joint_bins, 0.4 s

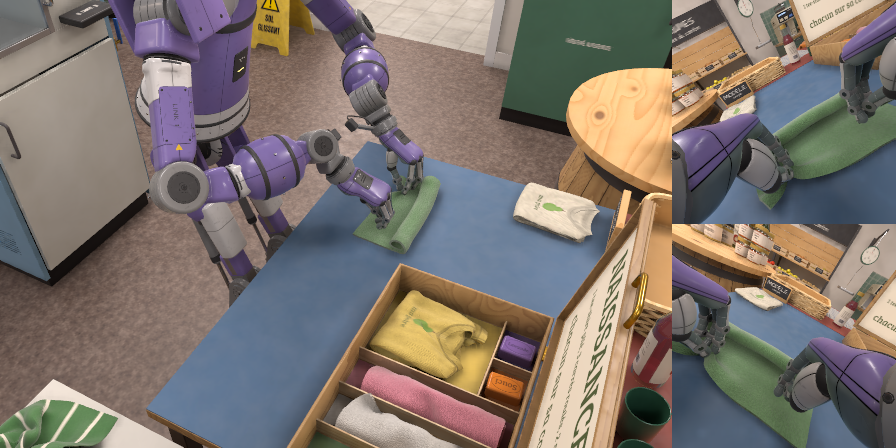R joints 38 37 -59 116 2 -64 66, 417 -62 830, 9 16 -98, 99 9 11, 0, tips 14 62 113, 22 50 123, 3 53 123, -12 61 122. L joints 39 39 -61 113 1 -60 69, 422 73 817, 10 -16 -98, -99 8 -11, 0, tips 17 -44 122, 22 -57 126, 3 -55 124, -12 -49 121. Torso joints 490. Base. Camera 787 -1004 1699, -33 67 -66, 89 45 0

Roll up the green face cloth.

124 130 128 134 124 126 130 63 126 124 129 130 132 127 128 130 128 128 131 128 128 128 128 128 128 128 128 0 128 128 128 128 128 128 128 129 127 128 128 128 128 128 128 128
